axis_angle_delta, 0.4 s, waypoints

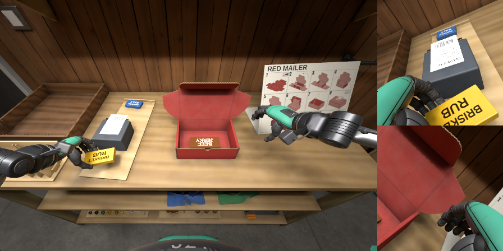R 452 -258 1008, 28 9 -96, 91 28 29, 72, tips 15 3 125, 21 90 126, 4 90 125, -12 91 122, -28 92 108. L 375 344 937, 8 -21 -97, -98 -19 -4, 50, tips 16 -13 124, 21 -79 125, 4 -79 125, -12 -78 122, -27 -75 109. Base. Head 0 45. Camera 98 1 1402, 68 0 -73, 0 -100 0

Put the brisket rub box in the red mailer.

right position: 0.1 -0.1 0.1; gripper: 7.2; thumb: 0.0 0.0 0.0; index: 0.0 0.0 0.0; ring: 0.0 0.0 0.0; little: 0.0 -0.1 0.1
left position: 1.0 -4.4 4.6; rotation: -0.87 0.33 -0.37 2.7; gripper: 3.5; thumb: 0.0 -1.5 -0.2; index: 0.0 0.9 -0.1; middle: 0.0 0.5 -0.1; ring: 0.0 0.3 0.0; little: 0.0 0.0 0.0
base: 0.0 0.0 0.0
head: -0.1 0.0
